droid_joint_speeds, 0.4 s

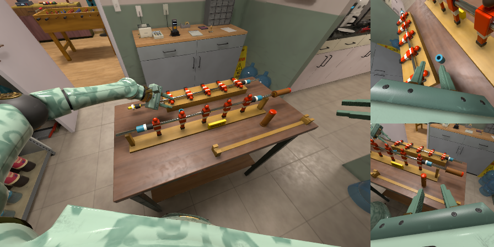R joints 24 67 3 75 139 -87 -55, 514 -507 222, 62 60 -51, 78 -56 29, 42. L joints 81 43 -95 79 129 -34 88, 612 146 93, 40 -68 -61, -78 11 -62, 35. Torso joints 369. Base. Head 7 50. Camera 131 9 520, 63 8 -77, 12 -99 0

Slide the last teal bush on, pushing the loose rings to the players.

[0.00, -0.01, -0.01, -0.01, -0.01, 0.00, -0.01, 0.62, 0.15, -0.19, -0.27, -0.12, 0.20, 0.09, 0.65, 0.68, 0.005, 0.000, 0.000, 0.000, 0.00, 0.00]
